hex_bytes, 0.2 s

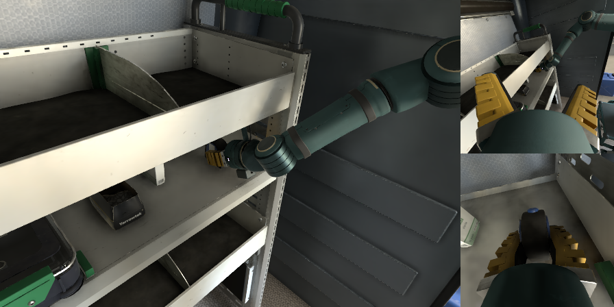R -5 412 636, -59 44 67, 75 0 66, 29. L -125 122 68, 31 7 95, 86 42 -31, 87. Camera 1261, 3 54 84, 100 -5 0

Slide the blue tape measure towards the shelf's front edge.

7A580473B8337FC7E7C6A800800800800800800003
